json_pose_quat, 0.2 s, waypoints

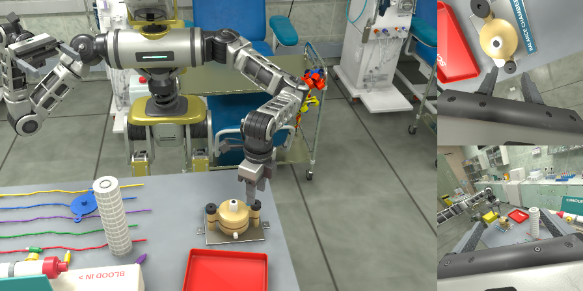R 326 -223 399, 65 75 -13, 75 -66 1, 110. L 541 275 128, 0 0 -100, -83 56 0, 45. Camera 1296 166 867, -79 2 -61, 3 100 -2
{"right": {"position": [0.326, -0.223, 0.399], "rotation": [0.268, -0.684, -0.316, -0.601], "gripper": 0.110}, "left": {"position": [0.541, 0.275, 0.128], "rotation": [0.002, -0.471, 0.882, -0.001], "gripper": 0.045}}

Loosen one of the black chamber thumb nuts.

{"right": {"rotation": [0.267, -0.684, -0.315, -0.601]}, "left": {"position": [0.541, 0.276, 0.127], "rotation": [0.000, -0.472, 0.882, -0.001]}}
